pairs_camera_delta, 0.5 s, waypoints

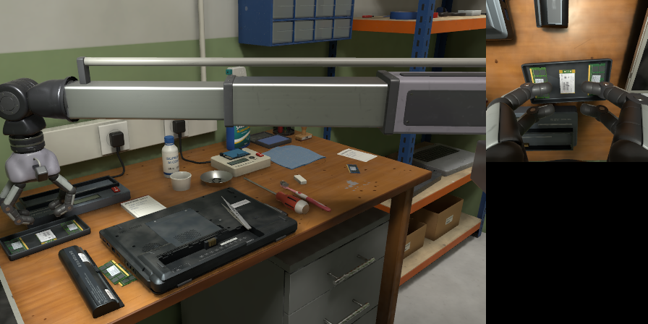R -412 114 869, 1 93 36, -78 23 -59, 38, tips 18 -27 131, 18 27 131, -18 27 131, -18 -27 131. Camera 463, -1 -93 -36

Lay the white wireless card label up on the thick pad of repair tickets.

position x=+0 y=+31 z=+12 grip=+1 thumb thumb_x=+0 thumb_y=+0 thumb_z=+0 index index_x=+0 index_y=+0 index_z=+0 middle middle_x=+0 middle_y=+0 middle_z=+0 ring ring_x=+0 ring_y=+0 ring_z=+0
